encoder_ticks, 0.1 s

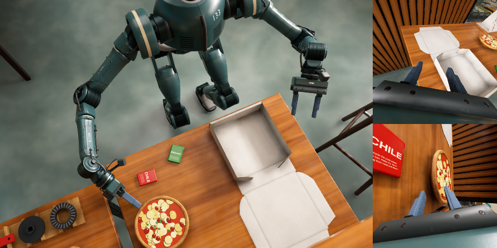R joints 32 61 -15 72 -72 53 -143, 600 -466 41, 78 47 -41, 36 20 91, 45. L joints 50 38 -20 111 -122 81 8, 566 193 157, 71 -44 -55, -52 -85 1, 60. Torso joints 248. Base. Camera 841 -332 1189, -36 12 -92, 39 92 -3
2414,2746,1878,2864,1233,2647,426,45,2618,2478,1825,3308,657,2974,2140,60,248,0,0,2048

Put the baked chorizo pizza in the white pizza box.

2448,2712,1860,2836,1216,2640,415,45,2618,2479,1825,3308,657,2974,2140,60,248,0,0,2048
